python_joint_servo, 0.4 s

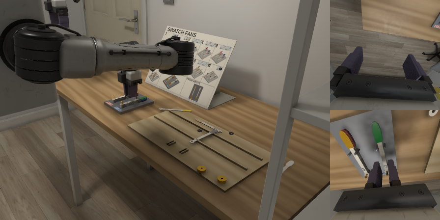R joints 81 8 -98 95 -100 81 -91, 446 69 67, 0 1 -100, 0 -100 -1, 18. L joints 16 107 -5 126 110 -89 32, 332 443 304, 0 0 -100, 0 -100 0, 94. Torso joints 382. Base. Camera -146 -890 538, 56 70 -44, 78 -63 0
right.servo_j([1.408, 0.132, -1.719, 1.658, -1.747, 1.411, -1.588])
right.gripper.move(0.018)
left.servo_j([0.272, 1.871, -0.092, 2.195, 1.916, -1.552, 0.567])
left.gripper.move(0.094)
torso.move(0.382)
base.move(0.000, 0.000, 0.000)

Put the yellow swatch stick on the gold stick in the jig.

right.servo_j([1.408, 0.231, -1.699, 1.631, -1.737, 1.414, -1.436])
left.servo_j([0.271, 1.871, -0.091, 2.196, 1.916, -1.552, 0.568])
